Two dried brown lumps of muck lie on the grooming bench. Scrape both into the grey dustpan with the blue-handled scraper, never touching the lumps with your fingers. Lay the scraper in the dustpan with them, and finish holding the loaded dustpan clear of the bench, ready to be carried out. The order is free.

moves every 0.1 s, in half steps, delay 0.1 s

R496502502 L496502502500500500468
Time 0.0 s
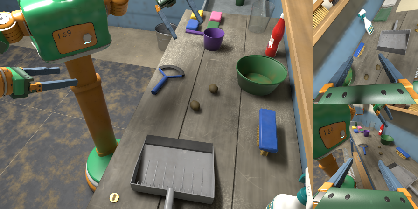C546 R436596377562545564574495433080e360590368 L524587416547561436412537471080e481555504

L492508497497500508500
L482520488491498523500e537518491
L475534477484498538500e549526490
L468546470482498551500e549524486
L464552468479496557500e542522485
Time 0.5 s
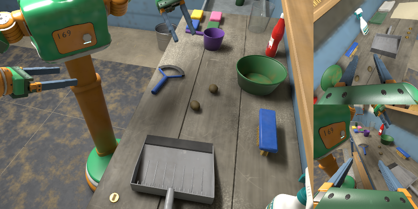C546 R436596377562545564574495433080e360590368 L520594411530565430406509468048e488559503

L464552466479496559500
L464546466479494559500
L466540466479490557500
L470534465479484559500
L474530465479482561500
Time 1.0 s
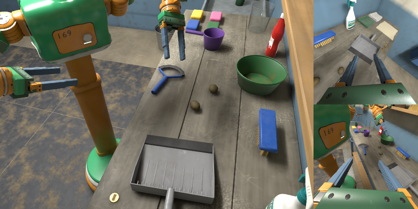C546 R436596377562545564574495433080e360590368 L512606402501558419420452464048e496565500

L478526464479478561500
L482524466479476561500
L486520465481472561500
L492518465483470558500
L498518464485466558500
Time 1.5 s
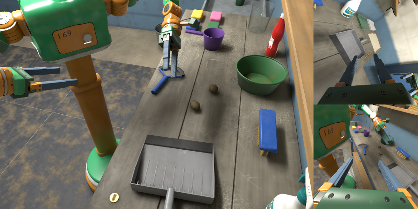C546 R436596377562545564574495433080e360590368 L508612392493540409471412463048e504571494

L504516465487464558500
L508514465489462558500
L510514467491460558500
L510516469495458557500
L513516470499456555500
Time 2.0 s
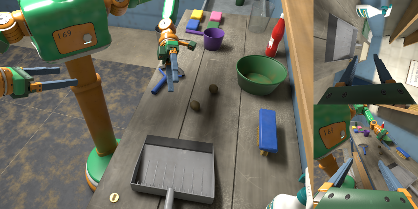C546 R436596377562545564574495433080e360590368 L512617382508533406535410472048e511576485

L511516474502454554500
L506520481506452552500
L493528495518450550500
L481538510532452547500
L468552534545458539500
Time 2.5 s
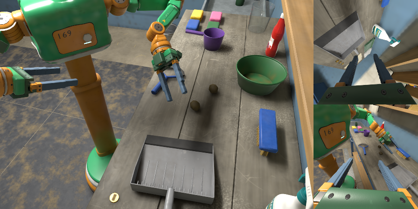C546 R436596377562545564574495433080e360590368 L512624378529554421580441489048e515588472

L459564559558466527500
L455570580569476518500
L457568596574486511500
L462560603573494507500
L465552609573498505500e497500458
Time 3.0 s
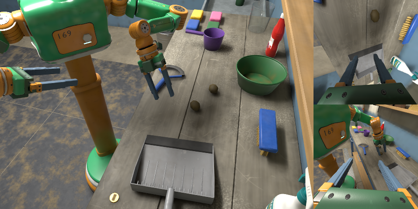C546 R436596377562545564574495433080e360590368 L503640400531591473590463477048e515595454

L465544611573504503500e500488464
L467532613573508503500e498482464
L471522610573508505500e496486466
L473516608573510505500e496488468
L479524595561510505500e497490478
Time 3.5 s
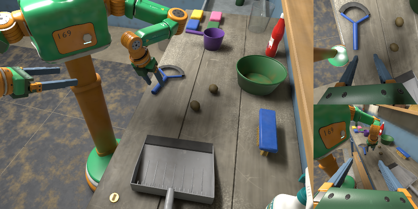C546 R436596377562545565574495433080e360590368 L496648429530589533587489452048e514592444

L489544578543506503500e497502492
L499556555525502503500e500504504
L504552532e503500510
L502534516e503496508
L499514506e501500506
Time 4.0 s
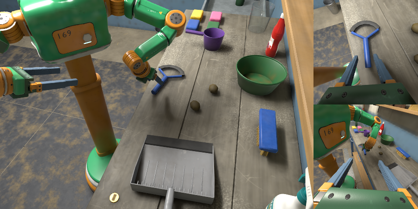C546 R436596377562545565574495433080e360590368 L497659442530581551586501448048e513593442

Le503496506
hold
hold
hold
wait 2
L492502501
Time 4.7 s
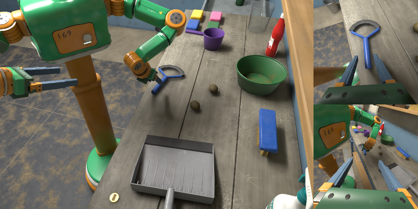C546 R436596377562545565574495433080e360590368 L497660442530581550586500449048e513593443

hold
hold
hold
L496504500
L498508500
L498510502
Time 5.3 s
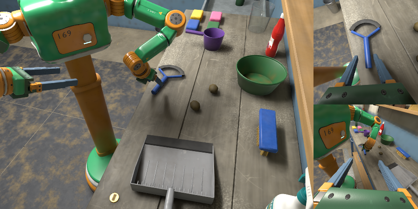C546 R436596377562545565574495433080e360590368 L496660442530581550586500449048e513593442

L498510502500498498500
L500510502
L500510500
L500510500
L498510502
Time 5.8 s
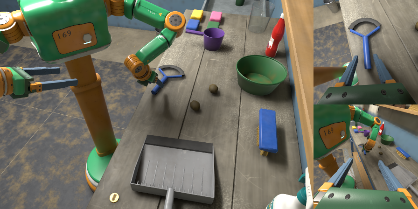C546 R436596377562545565574495433080e360590368 L497663442530581551586500449048e513594442

L498510502
L500510500
L500510500
L498510502500498500500
L498510502
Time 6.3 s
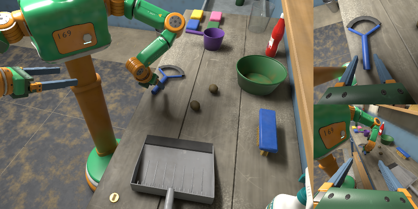C546 R436596377562545565574495433080e360590368 L498665442530581551586500449048e512595443

L500510500
L500510500
L498508500
L496506500
L496508502
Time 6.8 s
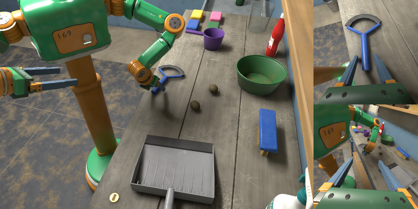C546 R436596377562545565574495433080e360590368 L499668442529581551587500450048e512596443

L496508502
L496508500
L496508500
L496500500
hold
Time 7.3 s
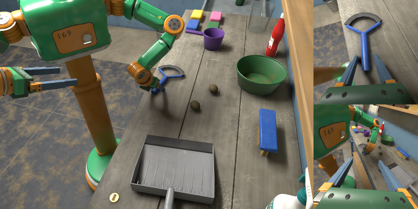C546 R435596377562545565574495433080e360590368 L499669442529581551587500450048e512597442

hold
hold
hold
hold
L496500502500500500460
R496502502 L496500502502500500460
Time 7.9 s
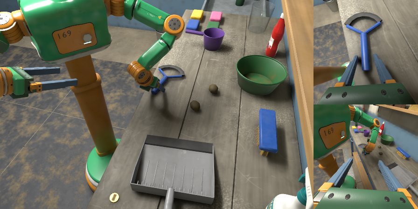C546 R436596377562545565574495433080e360590368 L499669442529581551587500450048e512597443

L496498500502500498460
L496498500500500498475
hold
hold
hold
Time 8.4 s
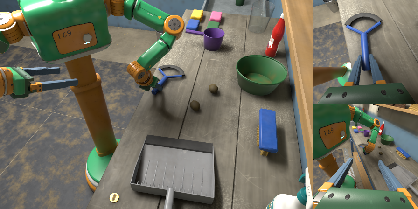C546 R436596377562545565574495433080e360590368 L498669442530581551587500450023e512597442

hold
hold
L498500502
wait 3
L496472502
L496444498500502500500
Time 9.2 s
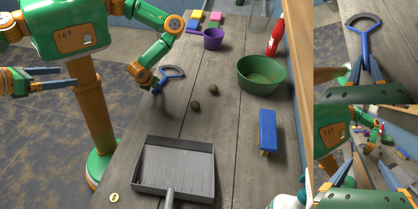C546 R436596377562545565574495433080e360590368 L499666442530581551587500450023e512596443

L496428484498512504500e512448497
L498424466497526506500e508432481
L497450442493544509500e499448472
L497482424489556511500
L496496416489562509500
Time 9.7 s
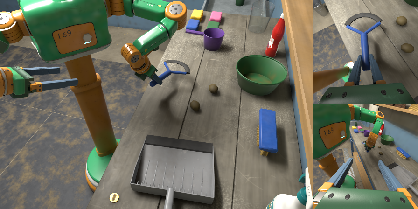C546 R436596377562545565574495433080e360589368 L499652430536586536568502426023e513584438

L496498416489564505500
L494496418490564503500
L493496424490562501500
L493496440492550499500
L493496459496534498500
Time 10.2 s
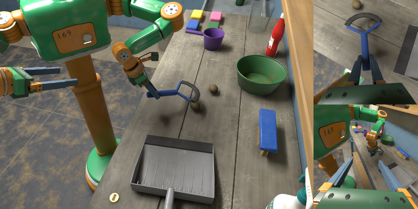C546 R436596377562545565574495433080e360589368 L498651410545589506518497402023e510582431

L495498478498518498500
hold
hold
hold
L520508502500500500500
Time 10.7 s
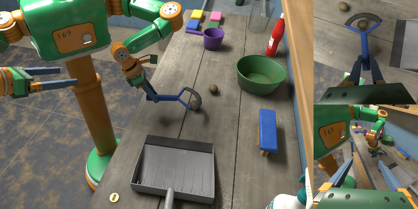C546 R436596377562545565574495433080e360589368 L498651407546589502511496401023e509581431

L541518503500500502500
L535534504
L516546502
L493538495498508498500
L476524487498518498500
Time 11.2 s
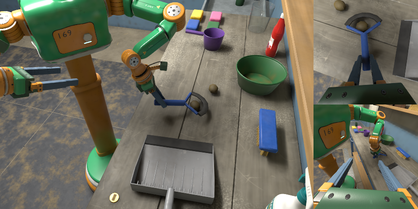C546 R436596377562545565574495433080e360589368 L504659406545589500508496400023e512585435

L470512482498526500500
L467504480498528500500
L469500480500528500500e494492487
L471500479500528500500
L473500477500530500500
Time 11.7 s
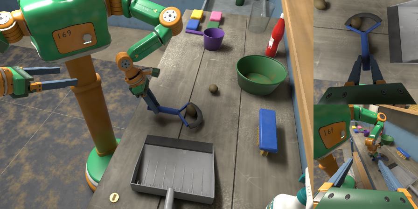C546 R436596377562545565574495433080e360590368 L497661401543589488483495402023e509585430

L475500477500530500500
L477500479498528500500
L479500480498526500500
L479498480500524500500
L483496480500524498500
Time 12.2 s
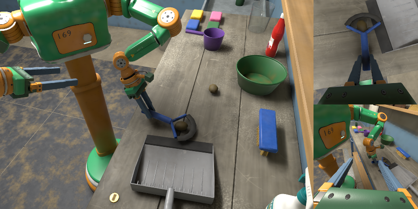C546 R436596377562545565574495433080e360590368 L492661395538590477458495409023e508585428

L485494480500522498500
L488494481500522500500
L488496481498522500500
L490496481498520498500
L490498481500520498500
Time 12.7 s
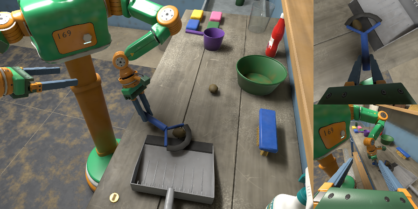C546 R436596377562545565574495433080e360590368 L489659389533589470440495420023e507583428

L491498479500522500500
L493500477500522500500
L493500477500522498500
L493500475498520498500
L493502473496520500500
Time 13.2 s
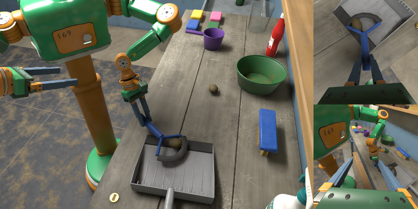C546 R436596377562545565574495433080e360590368 L488659382526590464425496434023e508581428

L489502463495512505500
L483502456493504505500
L480502454491502505500
L485502458493500505500
L488502467495498505500
